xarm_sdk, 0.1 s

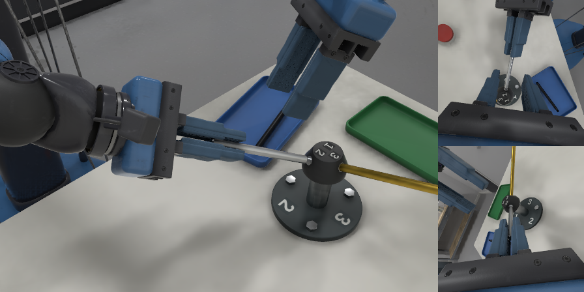R 651 64 136, 41 81 -43, 56 -59 -58, 9. L 676 125 194, -15 -40 -91, -90 44 -4, 40. Camera 929 -186 498, -55 46 -70, 64 77 0
right.set_servo_cartesian([650.8, 64.4, 136.0, -126.1, -43.7, -0.1])
right.set_gripper_position(85)
left.set_servo_cartesian([676.0, 125.3, 194.4, -177.2, -25.0, -117.1])
left.set_gripper_position(362)

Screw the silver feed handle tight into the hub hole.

right.set_servo_cartesian([650.2, 64.0, 136.5, -116.9, -21.0, -16.6])
right.set_gripper_position(59)
left.set_servo_cartesian([675.5, 125.1, 194.4, -177.2, -25.0, -117.1])
